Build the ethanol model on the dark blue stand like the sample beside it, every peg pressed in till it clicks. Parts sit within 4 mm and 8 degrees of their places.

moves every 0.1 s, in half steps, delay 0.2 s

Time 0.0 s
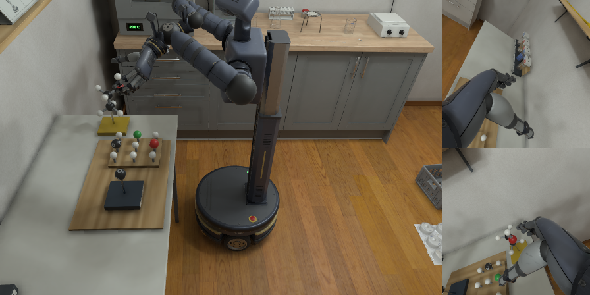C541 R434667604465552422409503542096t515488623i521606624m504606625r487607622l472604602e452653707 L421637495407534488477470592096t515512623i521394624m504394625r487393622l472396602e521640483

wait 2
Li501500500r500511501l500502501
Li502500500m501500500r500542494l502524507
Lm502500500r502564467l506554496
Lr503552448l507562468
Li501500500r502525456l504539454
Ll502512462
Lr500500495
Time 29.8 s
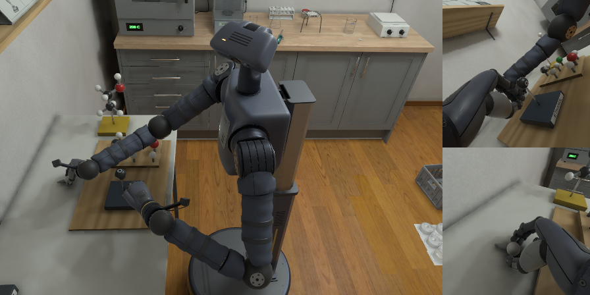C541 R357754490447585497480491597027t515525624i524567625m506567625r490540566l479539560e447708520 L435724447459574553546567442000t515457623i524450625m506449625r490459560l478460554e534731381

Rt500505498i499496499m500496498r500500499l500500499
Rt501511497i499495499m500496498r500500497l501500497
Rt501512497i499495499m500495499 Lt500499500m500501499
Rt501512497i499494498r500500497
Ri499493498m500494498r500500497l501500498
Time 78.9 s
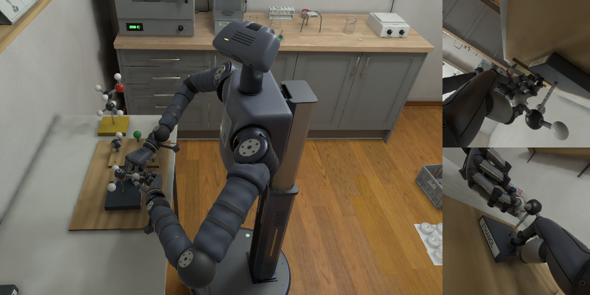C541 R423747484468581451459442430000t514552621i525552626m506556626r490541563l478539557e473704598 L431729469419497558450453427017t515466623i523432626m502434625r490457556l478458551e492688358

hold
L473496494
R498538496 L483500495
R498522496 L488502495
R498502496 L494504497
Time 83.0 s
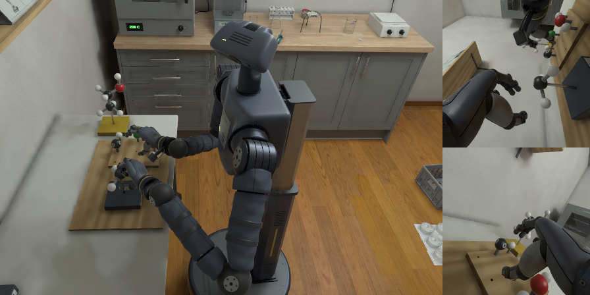C541 R419727517439573532449433555072t515503624i524590625m506590625r490540566l479539559e503744548 L423710451422559520512545412042t515482624i524424625m506424625r490460566l479461560e516719368

R425520526510530482500e426476463 L476490479536498463500
R447530522507518490500 L481492483534498466500
R474534517503506497500 L482494484528498469500
R492526512 L487496488523498475500
R500512506500500500500 L490496491517498481500
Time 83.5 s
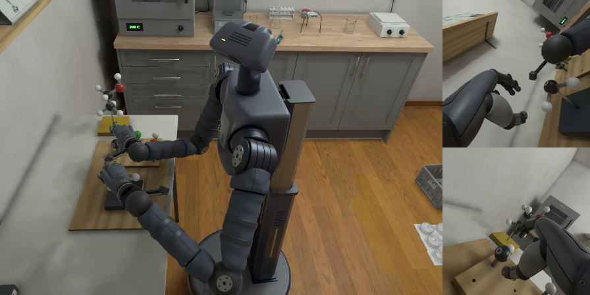C541 R400731525465577553458436565072t515503624i524590625m506590625r490540566l479539559e484739533 L417707446447574543535564432042t515482624i524424625m506424625r490460566l479461560e511716367

R500502500 L493498493511498488500
hold
R500500500
L501500501500500500500
hold
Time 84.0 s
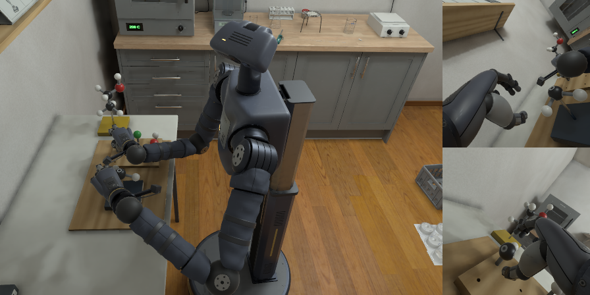C541 R399735526466577554458436565072t515503624i524590625m506590625r490540566l479539559e484740534 L415707444458574553546567442042t515482624i524424625m506424625r490460566l479461560e509716368

hold
hold
L503500503
L506498503
hold
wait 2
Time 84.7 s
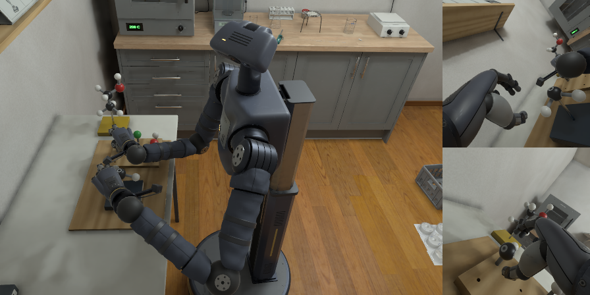C541 R399735526466577554458436565072t515503624i524590625m506590625r490540566l479539559e484740534 L416706444458574553546567442042t515482624i524424625m506424625r490460566l479461560e509716368

R495512509t500508500i500493500m500494500
R490524518t500514500i500487500m500488500
R491522516t500514500i500487500m500488500
R493512510t500512500i500488500m500488500
Rt500510500i500488500m500488500
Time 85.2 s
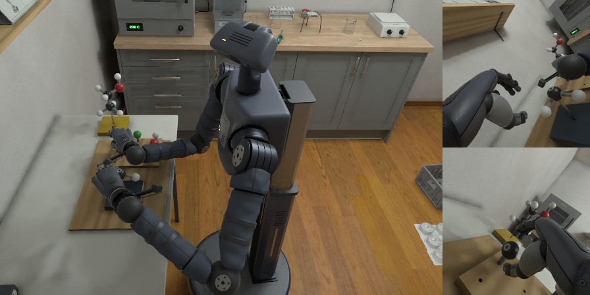C541 R398738528466577554458436565054t515512624i524581625m506582625r490540566l479539559e485740535 L416706444458574553546567442042t515482624i524424625m506424625r490460566l479461560e509716367

Rt500509500i500489500m500488500 L500500500
Rt500508500i500496500m500495500
Rt500501499i500500499m500499499
Rt501510498i499496499m500496498r500500498l500500498
R500498500t501517496i499491498m499491497r500500497l501500497
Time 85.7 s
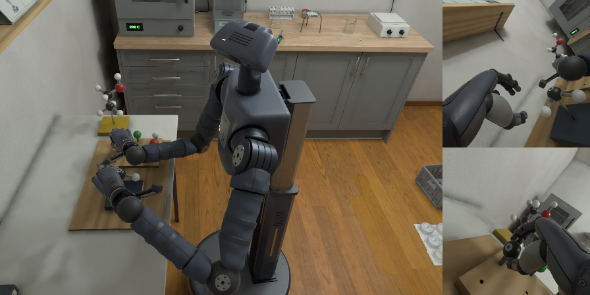C541 R397739529466577554458436565034t515522625i524570625m507571626r490540566l479539559e485740536 L416706444458574553546567442042t515482624i524424625m506424625r490460566l479461560e509716368

R500484500t501519495m499491497
R503466500500498503500t501521495i499489498m499488497r500500497l501501497
R506448500499486504500r500500497
R510440498499472507500t502520495l500500498e509504541
R513446498498456511500m500489496r500500497l500500498e526506569
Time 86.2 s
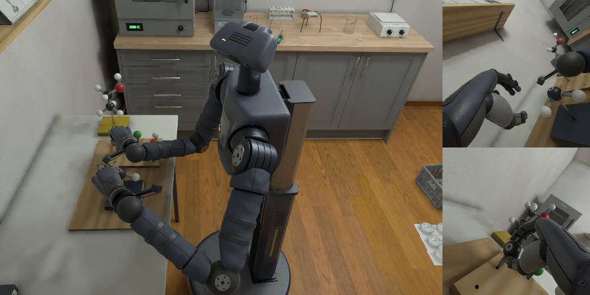C541 R397734529464577553458436564032t515523624i524569625m506570625r490540562l479540556e484740536 L416706444458574553546567442042t515482624i524424625m506424625r490460566l479461560e509716368

R515458498498444514500e544506594
R518466498498438517500r500501497l500501498e554498611
R520470496497436519500e554484625
R517470496497436519500e549464633
R515472495498436517500r500501499l500501499e542446638
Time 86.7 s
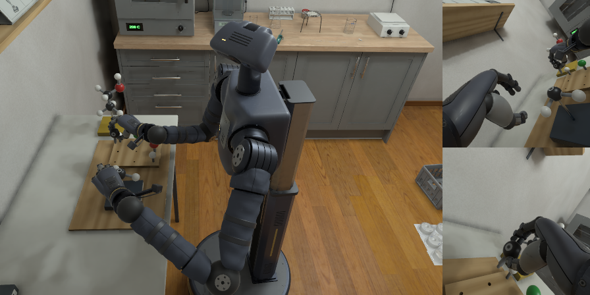C541 R400721527435571527440431540032t516522624i524569626m506569625r490541558l479540553e492741556 L416706444458574553546567442042t515482624i524424625m506424625r490460566l479461560e509716368

R515472492497436516500e535428634
R512472489497436516500e528414627
R509470487498436514500r499501499l500501499
R508470483496436513500
R507470480496438513500
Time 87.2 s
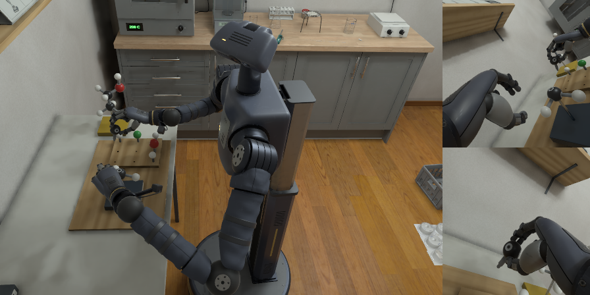C541 R404713523422560481438422505032t516522624i524569626m506569625r490542557l478541552e503725592 L416706444458574553546567442042t515482624i524424625m506424625r490460566l479461560e509716368

R506472476499438513500
R504470471501436511500
R504468469499438510500 L500500500
R503468467499438510500
R502470462499438510500e437494489
